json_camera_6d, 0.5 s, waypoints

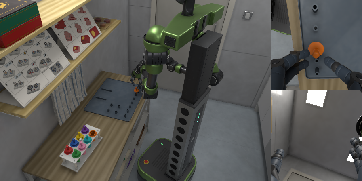R 214 -402 1721, -14 -84 -52, 76 25 -60, 126, tips 0 -75 146, 12 74 147, -12 74 147. L 4 -50 2000, -1 78 63, -90 -28 33, 28, tips 0 23 145, 12 -22 146, -12 -22 146. Base. Camera 2122, 1 -78 -63
{"right": {"position": [0.214, -0.402, 1.721], "rotation": [-0.633, 0.479, -0.609, 0.762, 0.245, -0.599], "gripper": 0.126, "thumb": [0.000, -0.075, 0.146], "index": [0.012, 0.074, 0.147], "middle": [-0.012, 0.074, 0.147]}, "left": {"position": [0.004, -0.050, 2.000], "rotation": [-0.430, 0.566, -0.703, -0.903, -0.277, 0.329], "gripper": 0.028, "thumb": [0.000, 0.023, 0.145], "index": [0.012, -0.022, 0.146], "middle": [-0.012, -0.022, 0.146]}, "base": [0.000, 0.000, 0.000]}

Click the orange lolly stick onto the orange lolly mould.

{"right": {"position": [0.214, -0.402, 1.721], "rotation": [-0.633, 0.479, -0.608, 0.762, 0.246, -0.599], "gripper": 0.126, "thumb": [0.000, -0.075, 0.146], "index": [0.012, 0.074, 0.147], "middle": [-0.012, 0.074, 0.147]}, "left": {"position": [0.003, -0.016, 2.030], "rotation": [-0.440, 0.562, -0.701, -0.898, -0.282, 0.338], "gripper": 0.023, "thumb": [0.000, 0.020, 0.145], "index": [0.012, -0.019, 0.146], "middle": [-0.012, -0.021, 0.146]}, "base": [0.000, 0.000, 0.000]}
